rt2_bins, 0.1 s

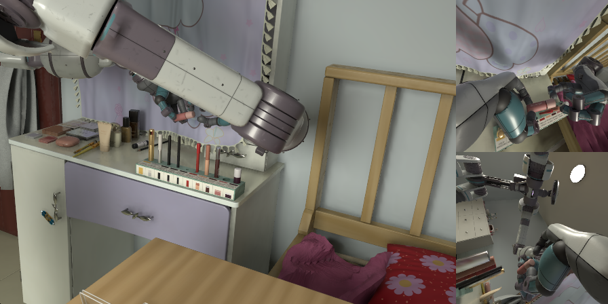R 659 -134 204, -4 95 -30, -69 20 70, 19, tips 24 30 133, 25 86 135, 9 54 93. L 654 -81 168, -40 -68 -62, -89 12 44, 5, tips 24 -39 133, 27 -74 135, 9 -56 78. Base. Camera -440 -879 551, 82 46 -33, 51 -86 8

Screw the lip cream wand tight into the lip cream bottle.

0 128 131 127 128 128 128 213 128 128 128 128 128 128 128 128 128 128 128 128 128 128 128 255 128 128 128 128 128 128 128 128 128 128 128 128
